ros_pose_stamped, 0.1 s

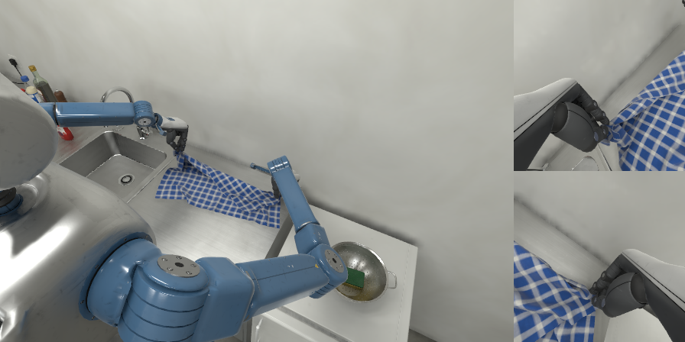R 820 -172 106, -15 0 -99, 99 0 -15, 0, tips 19 54 176, 34 68 177, 8 72 177, -15 61 80, -31 59 72. L 782 340 210, 0 0 -100, -97 26 0, 0, tips 21 -49 174, 32 -67 177, 5 -62 175, -14 -61 80, -31 -60 72. Camera -10 -437 1149, 63 29 -72, 45 -89 3
right_pose: {position: {x: 0.8195, y: -0.1716, z: 0.1065}, orientation: {x: -0.705, y: -0.705, z: 0.051, w: 0.053}}
right_gripper: {position: 0.0000}
right_thumb: {thumb_x: 0.0191, thumb_y: 0.0545, thumb_z: 0.1761}
right_index: {index_x: 0.0336, index_y: 0.0680, index_z: 0.1774}
right_middle: {middle_x: 0.0083, middle_y: 0.0724, middle_z: 0.1767}
right_ring: {ring_x: -0.0146, ring_y: 0.0606, ring_z: 0.0796}
right_little: {little_x: -0.0312, little_y: 0.0594, little_z: 0.0722}
left_pose: {position: {x: 0.7822, y: 0.3397, z: 0.2104}, orientation: {x: 0.610, y: -0.792, z: -0.001, w: 0.002}}
left_gripper: {position: 0.0000}
left_thumb: {thumb_x: 0.0212, thumb_y: -0.0493, thumb_z: 0.1743}
left_index: {index_x: 0.0323, index_y: -0.0667, index_z: 0.1770}
left_middle: {middle_x: 0.0047, middle_y: -0.0622, middle_z: 0.1745}
left_ring: {ring_x: -0.0142, ring_y: -0.0608, ring_z: 0.0795}
left_little: {little_x: -0.0314, little_y: -0.0597, little_z: 0.0720}

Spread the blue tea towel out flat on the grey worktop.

right_pose: {position: {x: 0.8193, y: -0.1723, z: 0.1065}, orientation: {x: -0.705, y: -0.706, z: 0.047, w: 0.052}}
right_thumb: {thumb_x: 0.0254, thumb_y: 0.0871, thumb_z: 0.1633}
right_index: {index_x: 0.0284, index_y: 0.0537, index_z: 0.1711}
right_middle: {middle_x: 0.0073, middle_y: 0.0585, middle_z: 0.1691}
right_ring: {ring_x: -0.0148, ring_y: 0.0605, ring_z: 0.0797}
right_little: {little_x: -0.0304, little_y: 0.0591, little_z: 0.0725}
left_pose: {position: {x: 0.7814, y: 0.3394, z: 0.2120}, orientation: {x: 0.610, y: -0.792, z: 0.001, w: 0.000}}
left_thumb: {thumb_x: 0.0243, thumb_y: -0.0734, thumb_z: 0.1652}
left_index: {index_x: 0.0286, index_y: -0.0538, index_z: 0.1713}
left_middle: {middle_x: 0.0075, middle_y: -0.0548, middle_z: 0.1692}
left_ring: {ring_x: -0.0143, ring_y: -0.0612, ring_z: 0.0793}
left_little: {little_x: -0.0308, little_y: -0.0597, little_z: 0.0720}
